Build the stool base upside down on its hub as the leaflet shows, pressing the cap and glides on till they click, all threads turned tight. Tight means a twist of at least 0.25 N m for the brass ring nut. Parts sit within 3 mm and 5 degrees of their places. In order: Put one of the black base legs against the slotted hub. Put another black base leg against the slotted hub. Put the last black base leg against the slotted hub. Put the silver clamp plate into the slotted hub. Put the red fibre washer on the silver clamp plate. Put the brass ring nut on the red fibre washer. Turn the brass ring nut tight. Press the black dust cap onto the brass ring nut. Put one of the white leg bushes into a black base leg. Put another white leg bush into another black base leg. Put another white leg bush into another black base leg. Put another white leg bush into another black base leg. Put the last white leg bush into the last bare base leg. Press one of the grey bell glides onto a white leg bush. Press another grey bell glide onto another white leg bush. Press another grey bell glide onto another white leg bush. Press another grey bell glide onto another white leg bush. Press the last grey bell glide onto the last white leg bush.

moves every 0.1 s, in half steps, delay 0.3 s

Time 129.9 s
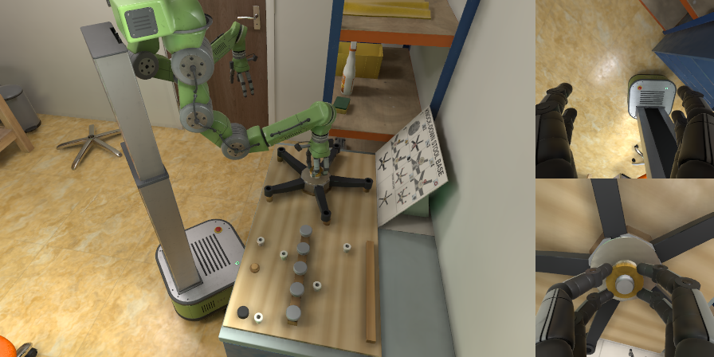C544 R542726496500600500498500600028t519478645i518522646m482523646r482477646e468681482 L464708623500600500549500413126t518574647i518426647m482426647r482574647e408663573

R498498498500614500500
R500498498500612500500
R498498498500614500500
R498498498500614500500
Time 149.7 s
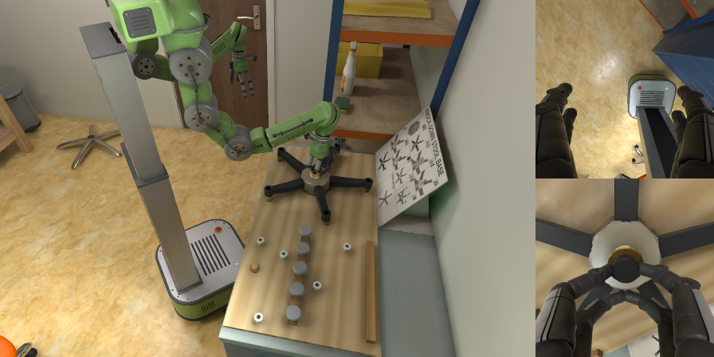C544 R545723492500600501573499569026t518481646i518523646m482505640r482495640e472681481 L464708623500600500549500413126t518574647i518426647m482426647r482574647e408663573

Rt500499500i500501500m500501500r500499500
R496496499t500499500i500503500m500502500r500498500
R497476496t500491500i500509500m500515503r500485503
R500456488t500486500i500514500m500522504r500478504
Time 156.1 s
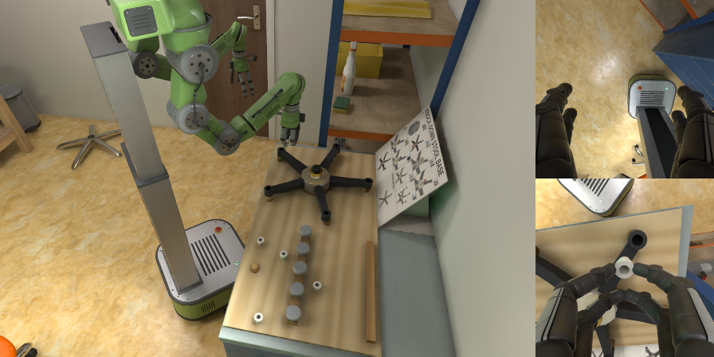C544 R517716529501600499529501596018t519483646i518517646m482506643r482494643e458680487 L464708624500600500549500413126t518574647i518426647m482426647r482574647e408663573

hold
hold
hold
hold
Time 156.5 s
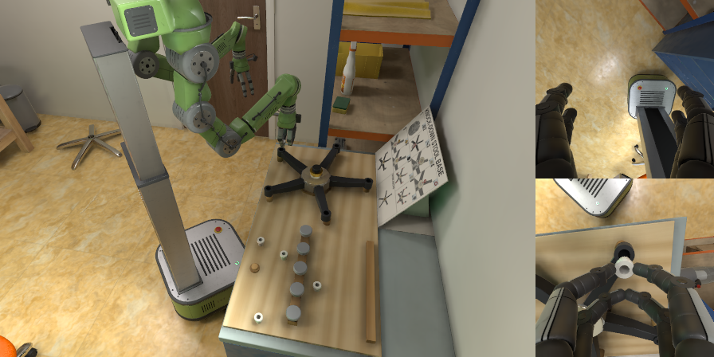C544 R515720532500600500527500596018t519483646i518517646m482506643r482494643e458683487 L464708623500600500549500413126t518574647i518426647m482426647r482574647e408663573

hold
hold
R499500496
hold
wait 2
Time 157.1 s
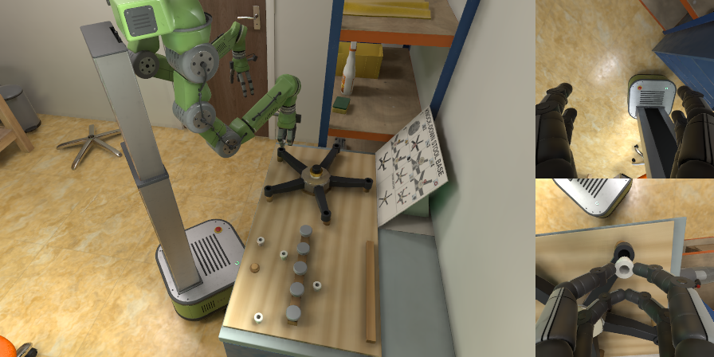C544 R515720532500600500527500596018t519483646i518517646m482506643r482494643e458683487 L464708624500600500549500413126t518574647i518426647m482426647r482574647e408663573

R492506501
R488512504t499513495i501481492r500509496
R492512501i501481492
R496512501i501481492
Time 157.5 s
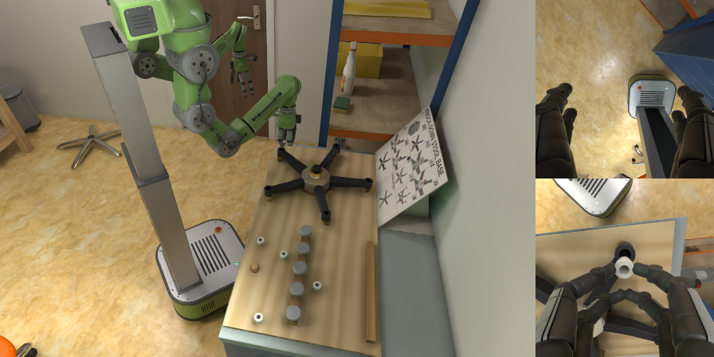C544 R515721532500600500527500596018t519483646i518517646m482506643r482494643e457683487 L464708623500600500549500413126t518574647i518426647m482426647r482574647e408663573

R498512498i501481492
R500512498i501481492
R500514498t501512495i501481492
R498516498i501481492
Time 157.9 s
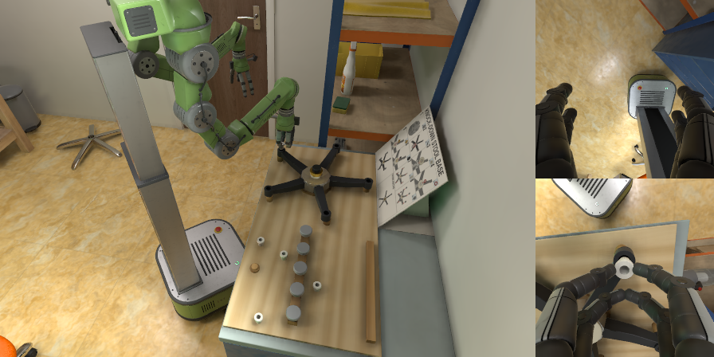C544 R514724532500600500527500596018t518483646i518517646m482506643r482494643e456684486 L464708624500600500549500413126t518574647i518426647m482426647r482574647e408663573

R498514498i501481492
R498512498i501481492
Ri501481492
Ri501481492
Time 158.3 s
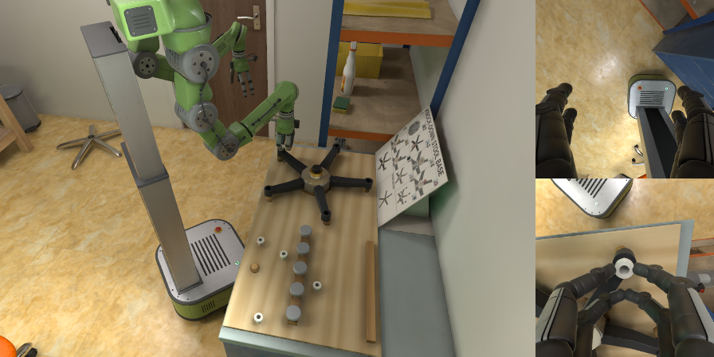C544 R514727532500600500527500596018t519483646i518517646m482506643r482494643e456685486 L464708624500600500549500413126t518574647i518426647m482426647r482574647e408663573

R500500498i502481492
Ri502481492
Rt500510497i501485495m500493497r500507497
Rt500503499i500495499m500498499r500502499
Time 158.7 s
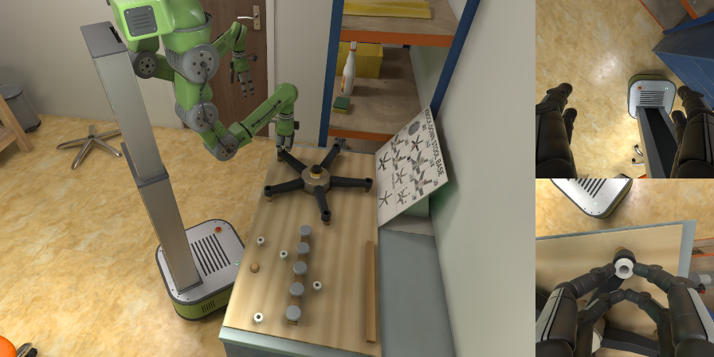C544 R514728532500600500527500596018t519483646i518517646m482506643r482494643e456685486 L464708624500600500549500413126t518574647i518426647m482426647r482574647e408663573

Rt500499500i500501500m500501500r500499500
Rm500501500r500499500
Rt500499500i500502500m500502500r500498500
Rt500498500i500503500m500502500r500498500
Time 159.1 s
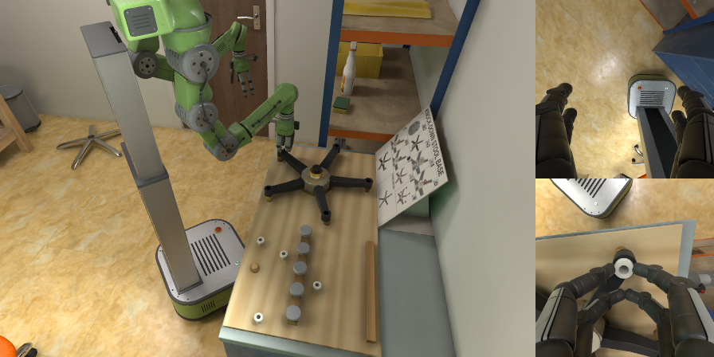C544 R514728532500600500527500596020t519481647i518517646m482507643r482493643e456685486 L464708624500600500549500413126t518574647i518426647m482426647r482574647e408663573

Rt500495500i500507501m500508501r500492501
Rt500489500i500514501m500518503r500482503
Rt500486500i500515501m500522503r500478503
Rt500491500i500510500m500518502r500482502
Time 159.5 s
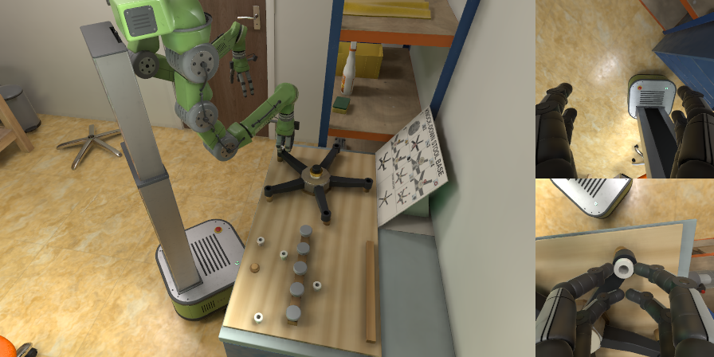C544 R514728532500600500527500596026t519478647i518520646m482510644r482490643e456685486 L464708624500600500549500413126t518574647i518426647m482426647r482574647e408663573

Rm500511501
Rr500495500
Rm500503500
hold
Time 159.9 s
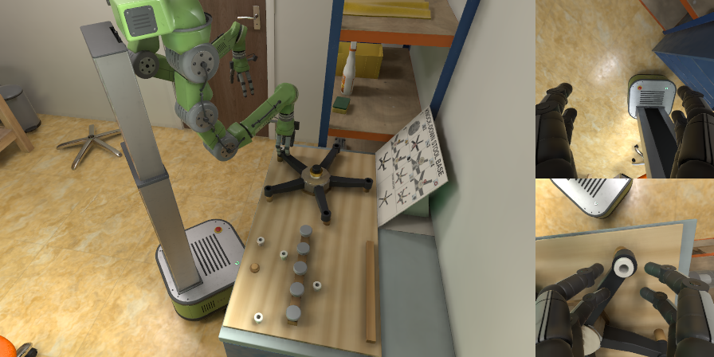C544 R514728532500600500527500596051t519466647i518534647m482531647r482469646e456685486 L464708624500600500549500413126t518574647i518426647m482426647r482574647e408663573

R500492498
R499474492500504500500
R500458478500510500500
R507464440500526500500
R511478405500544502500
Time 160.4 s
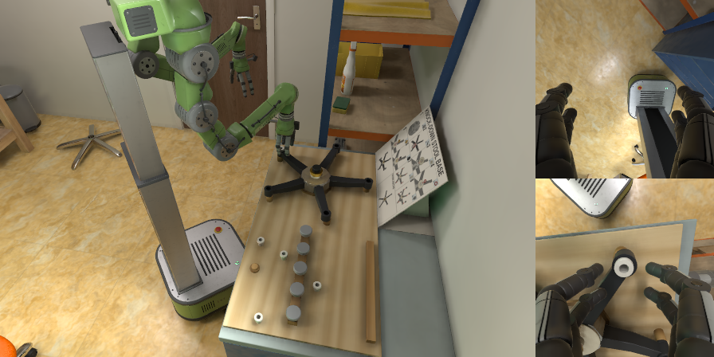C544 R514727532500600500528500596052t519466647i518534646m482534647r482467646e456685486 L464708624500600500549500413126t518574647i518426647m482426647r482574647e408663573

R514490384500554502500
R515498378498556500500
R515502376498556500500
R515502378498556500500
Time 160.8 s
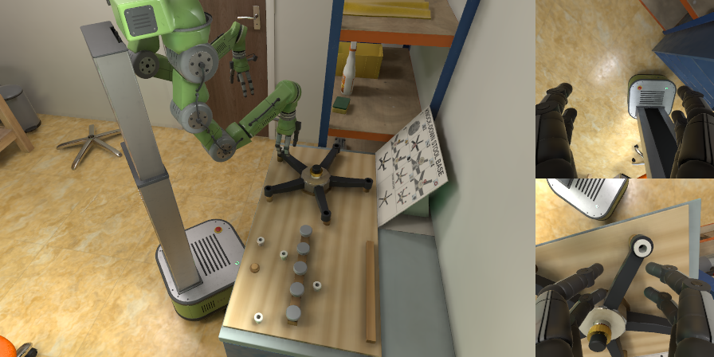C544 R516720517500600501550499587052t519466647i518534646m482534647r482467646e452684481 L464708624500600500549500413126t518574647i518426647m482426647r482574647e408663573

R513500378498556500500
R509500377496556501500
R501500376496558501500
R492500376498558500500
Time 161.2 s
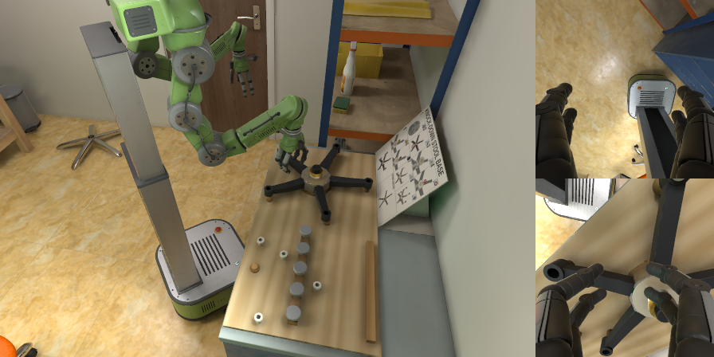C544 R519720491500600501581499559052t519466647i518534646m482534647r482467646e448684478 L464708623500600500549500413126t518574647i518426647m482426647r482574647e408663573

R483500377498556500500
R477500378496556501500
R475500378496556501500
R473500379498556500500
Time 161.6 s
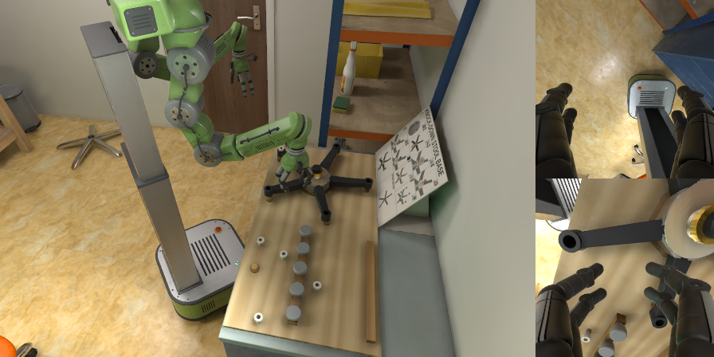C544 R519720464500600502598500520052t519466647i518534646m482534647r482467646e448685477 L464708623500600500549500413126t518574647i518426647m482426647r482574647e408663573

R471502379498556500500
R471500379496556501500
R471502381496556503500
R474508385498554500500
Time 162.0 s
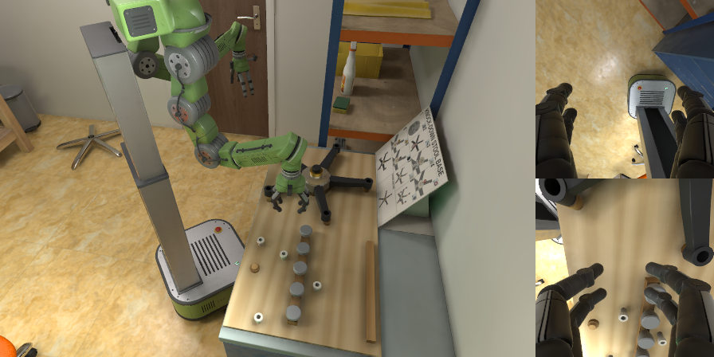C544 R513720438500600501597500478052t519466647i518534646m482534647r482467646e452685474 L464708623500600500549500413126t518574647i518426647m482426647r482574647e408663573

R477524404498546500500
R480538428498534500500
R487540457498520500500
R495534483
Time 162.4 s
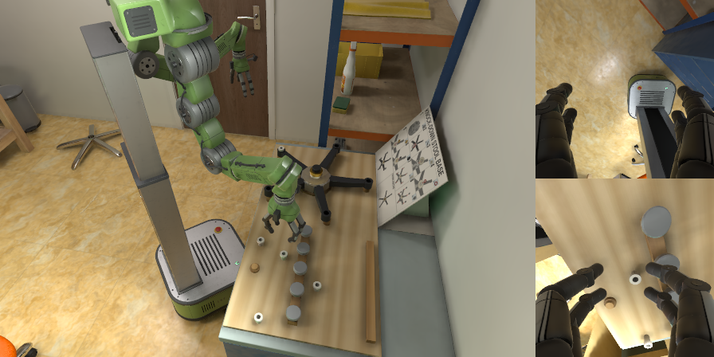C544 R507722414500600501581500441052t519466647i518534646m482534647r482467646e458685465 L464708623500600500549500413126t518574647i518426647m482426647r482574647e408663573

R498518498
hold
R498500500
hold
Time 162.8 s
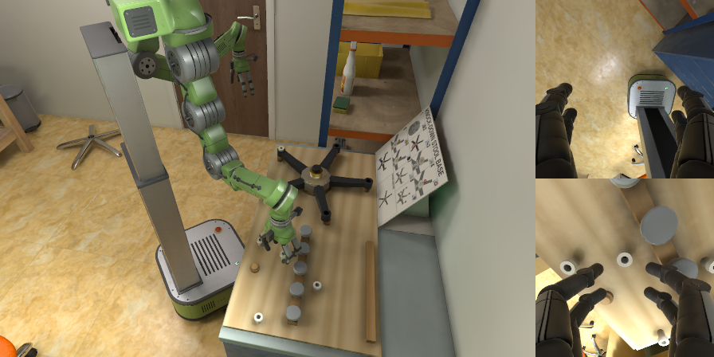C544 R506730406499600501573501432052t519466647i518534646m482534647r482467646e458686463 L464708623500600500549500413126t518574647i518426647m482426647r482574647e408663573

hold
R498514500498502500500t500503500i500497500m500497500r500502500
R498530500498502498500t500509500i500492500m500492500r500508500
R498532502t500512500i500488500m500488500r500511500
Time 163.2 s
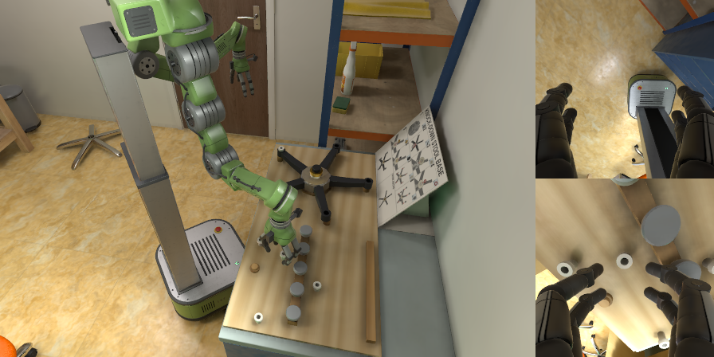C544 R506731406500600500573500432052t519466647i518534646m482534647r482467646e458686463 L464708623500600500549500413126t518574647i518426647m482426647r482574647e408663573

R498526500t500512500i500488500m500488500r500511500
R498516500t500511500i500488500m500488500r500511500
R498506500t500505500i500495500m500495500r500504500
R496502501t500504500i500495500m500495500r500504500
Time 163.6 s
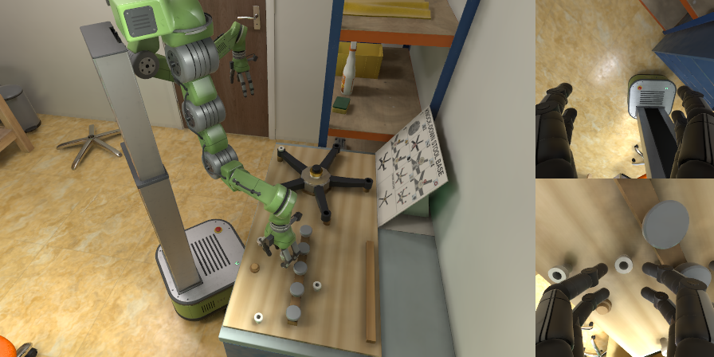C544 R506736406500600500572500431033t519476647i518526647m482526647r482474646e457687465 L464708623500600500549500413126t518574647i518426647m482426647r482574647e408663573

Rt500503499i500496499m500497499r500502499
Rt500508497i500489496m500490496r500510497
Rt500513495i500481493m500484493r500516494
Rt500514494i500479491m500483493r500517493
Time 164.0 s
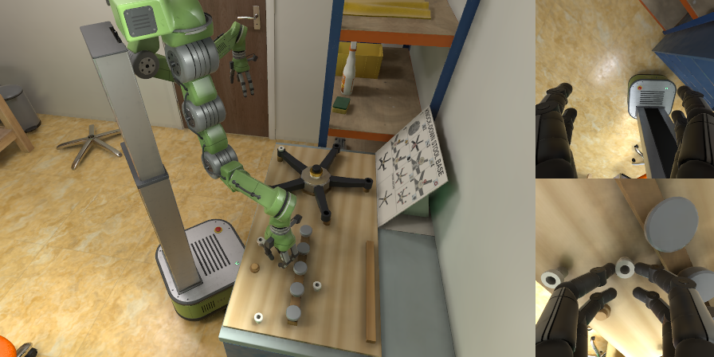C544 R506738406500600499572499431021t519483647i518519647m482517647r482482646e457687465 L464708623500600500549500413126t518574647i518426647m482426647r482574647e408663573

Rt500515494i500479491
Ri500480492m500493497r500507497
Rt500513495i500481493m500495498r500506498
Ri500482493r500505498
